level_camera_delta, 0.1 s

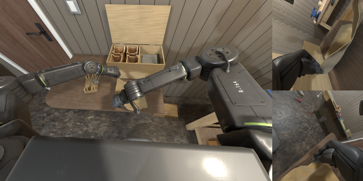R -85 488 209, 9 96 26, -98 13 -16, 0, tips 12 38 105, 21 38 104, 5 44 107, -9 36 47, -18 35 43. L -129 488 422, 10 92 37, -99 14 -8, 0, tips 15 -33 106, 15 -43 105, 5 -35 104, -8 -36 47, -18 -35 43. Base. Head 3 57. Camera 610, 0 84 54, 100 0 0

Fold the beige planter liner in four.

R509509505499500503500t503522491i496493497m499489494r500499500l500500500 L510509507500500504500t500475490i501513494m499506496r500500500l500500500 B500500500
